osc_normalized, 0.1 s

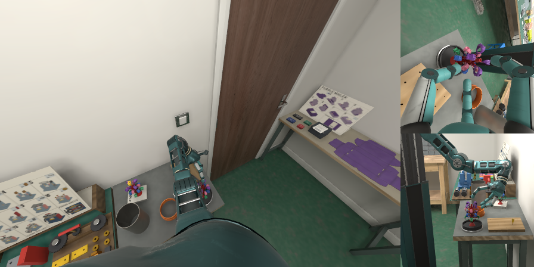R 426 155 152, -48 -54 -69, -88 27 40, 53, tips 0 -23 153, 51 30 152, -20 11 152. Base. Head 20 47. Camera 105 27 880, 64 23 -73, 34 -94 0

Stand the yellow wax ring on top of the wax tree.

[-0.008, -0.016, -0.014, 0.012, 0.005, 0.015, 0.27, 0.000, 0.000, 0.000, 0.000, 0.000, 0.000, 0.000, 0.000, 0.000, 0.000, 0.000, 0.000, 0.000, 0.000]
